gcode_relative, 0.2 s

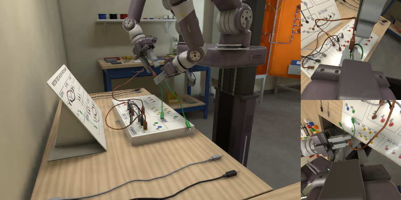R 340 18 1070, -29 49 -82, 41 -71 -57, 40. L 329 61 1018, 42 -70 -58, -85 -52 0, 13. Base. Camera 635 876 1210, -29 -90 -31, -95 32 -3

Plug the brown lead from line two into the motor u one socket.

T1 G91 G1 X-0.1 Y4.8 Z-5.6 A-0.4 B-0.2 C0.5 S39.7
T2 G91 G1 X0.0 Y0.0 Z0.0 A0.0 B0.0 C0.0 S0.0
